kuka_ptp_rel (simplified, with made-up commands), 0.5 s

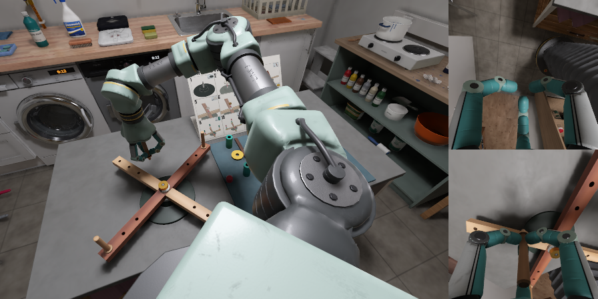R joints 99 53 -117 95 -109 83 32, 504 -350 115, 0 0 -100, -96 28 0, 7, tips 0 -12 131, 11 6 131, -10 6 132. L joints 120 65 -105 123 -111 114 -69, 382 318 295, 0 0 -100, 3 -100 0, 22, tips 0 19 133, 17 -10 133, -16 -9 133. Torso joints 448. Base. Head -61 47. Camera 65 -70 633, 33 -59 -73, -87 -49 0

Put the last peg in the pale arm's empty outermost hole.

R: PTP_REL {A1 -4.57, A2 -13.39, A3 2.28, A4 -22.64, A5 5.38, A6 1.54, A7 -10.12}
R: GRIP(0.0)
L: PTP_REL {A1 0.08, A2 0.07, A3 0.05, A4 0.20, A5 0.01, A6 0.06, A7 0.12}
L: GRIP(22.4)
